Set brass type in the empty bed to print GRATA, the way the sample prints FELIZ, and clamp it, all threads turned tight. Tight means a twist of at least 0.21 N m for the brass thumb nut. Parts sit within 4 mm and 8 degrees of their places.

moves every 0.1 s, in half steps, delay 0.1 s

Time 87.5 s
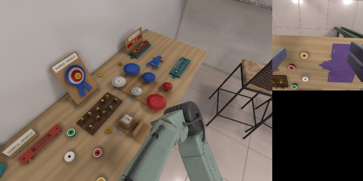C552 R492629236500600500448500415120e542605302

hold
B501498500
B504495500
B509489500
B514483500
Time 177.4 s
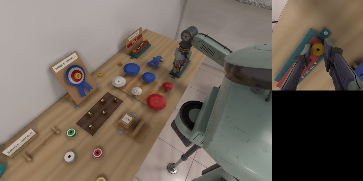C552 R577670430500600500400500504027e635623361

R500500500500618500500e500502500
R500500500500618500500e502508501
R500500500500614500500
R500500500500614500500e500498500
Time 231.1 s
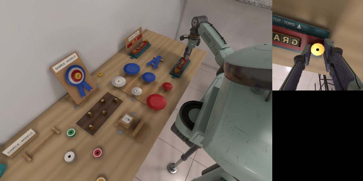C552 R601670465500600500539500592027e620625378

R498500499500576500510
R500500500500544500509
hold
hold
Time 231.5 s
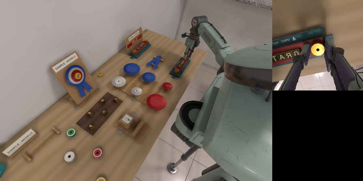C552 R601670465500600500576500565034e620624378

hold
hold
R500500500500472500500
R500500500500442500500
R500500500500414500500e501500498
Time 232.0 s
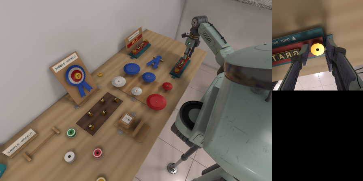C552 R601670465500600500571500570036e620624378

R500500500500396500500
R500500500500388500500
R500502500500386500500e502508501
R500502500500384500500
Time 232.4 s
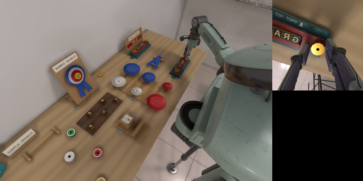C552 R601670465500600500510500599036e620626378

R500498500500386500500e500502500
R500500500500384500500
R500500500500384500500
R500500500500384500500e501506503
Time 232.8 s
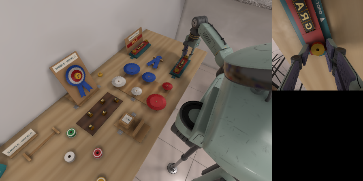C552 R601670465500600500434500575036e621627378

R500500500500386500500
R500500500500386500500e499500502
R500502500500384500500
R500500500500386500500e499502502
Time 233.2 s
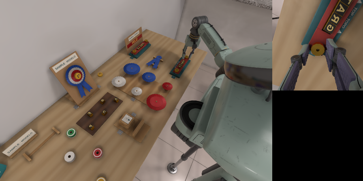C552 R601671465500600500400500500036e621628379

R498500499500386500500
R500500500500386500500e499504502
R500502500500384500500
R500500500500384500500e500502500
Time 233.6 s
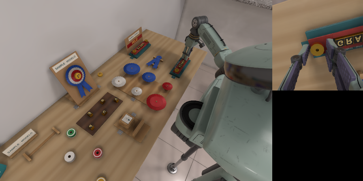C552 R601671465500600500432500427036e621629379

R500500500500386500500
R500500500500384500500e498496499
R500502500500386500500
R500500500500384500500
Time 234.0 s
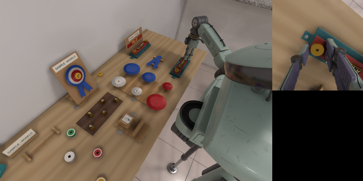C552 R601671465500600500508500400036e621630379

R500500500500386500500e500502500
R500500500500384500500
R500500500500388500500
R500500500500404500500e501500498
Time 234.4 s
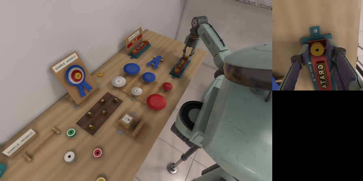C552 R601671465500600500580500439036e621630379

R500500500500424500483
R500498500500458500500
R500502500500484500500
hold
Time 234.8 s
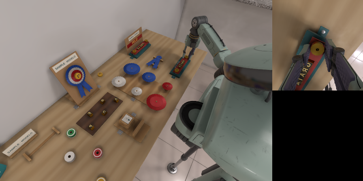C552 R601671465500600500599500489029e620631379

hold
hold
R500500500500506500491
R500500500500530500500
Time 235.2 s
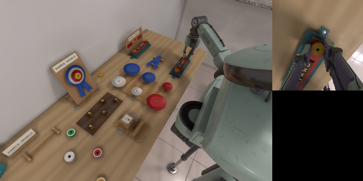C552 R601671465500600500600500490027e621631379

R500500500500558500500
R502500501500586500500e501496498
R502500501500608500500
R502500501500618500500e502494496
